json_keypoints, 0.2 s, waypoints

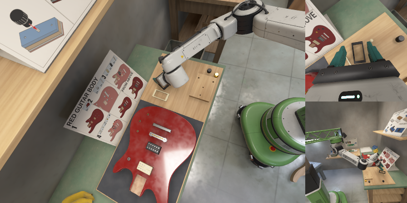R 856 -283 944, 38 -54 -75, -82 -57 0, 64. Base. Camera 804 160 1678, 13 -37 -92, -98 8 -18
{"arm": {"points": [810.9, -218.2, 1034.9, 890.4, -259.1, 944.5, 821.5, -306.9, 944.5]}, "base": [0.0, 0.0, 0.000]}

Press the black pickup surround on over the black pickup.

{"arm": {"points": [810.0, -219.5, 1017.0, 889.7, -260.7, 927.0, 820.8, -308.5, 926.9]}, "base": [0.1, 0.0, 0.000]}
